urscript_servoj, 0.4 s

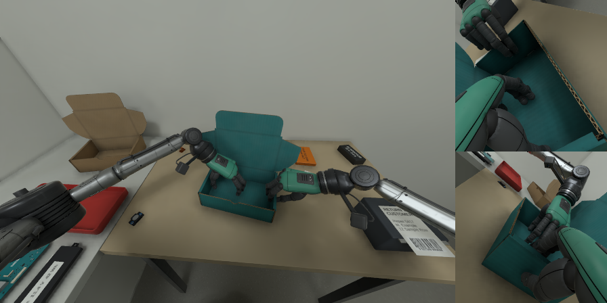R joints 49 61 -52 112 112 -45 -60, 459 -93 41, 13 38 -92, 13 91 39, 4, tips 15 39 123, 22 58 125, 7 58 125, -10 44 56, -22 41 51. L joints 68 38 -63 91 95 -73 -56, 499 63 17, 2 -1 -100, 14 99 -1, 71, tips 15 -3 124, 24 -89 125, 7 -90 125, -10 -40 66, -22 -39 60. Torso joints 196. Base. Head 7 29. Camera 169 10 454, 77 11 -63, 12 -99 -2
servoj([0.8614, 1.0666, -0.9141, 1.9471, 1.9495, -0.7821, -1.0495]) # right
rq_move(244) # right
set_thumb([0.015, 0.039, 0.123]) # right
set_index([0.022, 0.058, 0.125]) # right
set_middle([0.007, 0.058, 0.125]) # right
set_ring([-0.010, 0.044, 0.056]) # right
set_little([-0.022, 0.041, 0.051]) # right
servoj([1.1908, 0.6683, -1.0920, 1.5871, 1.6617, -1.2711, -0.9857]) # left
rq_move(67) # left
set_thumb([0.015, -0.003, 0.124]) # left
set_index([0.024, -0.089, 0.125]) # left
set_middle([0.007, -0.090, 0.125]) # left
set_ring([-0.010, -0.040, 0.066]) # left
set_little([-0.022, -0.039, 0.060]) # left
set_torso([0.196])
set_base([0.000, 0.000, 0.0000])
set_head([0.1217, 0.4975])

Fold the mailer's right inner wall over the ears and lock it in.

servoj([1.0210, 1.0237, -1.0188, 1.9699, 1.7139, -0.8861, -0.7754]) # right
rq_move(254) # right
set_thumb([0.018, 0.058, 0.115]) # right
set_index([0.022, 0.047, 0.120]) # right
set_middle([0.006, 0.049, 0.119]) # right
set_ring([-0.010, 0.044, 0.055]) # right
servoj([1.1844, 0.6622, -1.1087, 1.5646, 1.6447, -1.2740, -0.9911]) # left
rq_move(107) # left
set_thumb([0.015, -0.007, 0.124]) # left
set_middle([0.006, -0.083, 0.126]) # left
set_ring([-0.010, -0.041, 0.066]) # left
set_little([-0.021, -0.039, 0.060]) # left
set_base([0.000, 0.000, -0.0002])
